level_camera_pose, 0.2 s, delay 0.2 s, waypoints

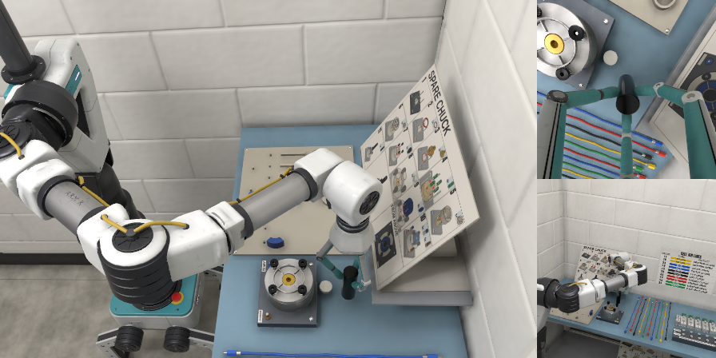R 85 965 531, 0 100 0, 99 0 -11, 26, tips 0 -18 198, 17 10 199, -17 11 199. Base. Camera 1073, -7 76 64, 100 9 0
R521741383500600500599500489026t500500500i500500500m500500500 B500500500

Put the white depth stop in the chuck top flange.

R516742370500600500599500489012t500514496i480488492m521488492
